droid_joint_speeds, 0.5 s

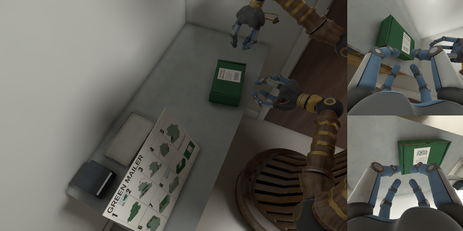R joints 8 16 -10 96 21 -110 -63, 649 -163 192, 1 29 -96, 32 91 28, 43, tips 0 -31 179, 31 0 179, 0 31 179, -32 0 179. L joints -81 -26 8 112 119 69 103, 433 -21 160, 90 -9 -42, 43 28 86, 50, tips 0 34 179, 34 0 179, 0 -35 179, -34 0 179. Torso joints 608. Base. Camera 263 650 972, 39 -33 -86, -73 -68 -7

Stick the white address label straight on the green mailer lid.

done
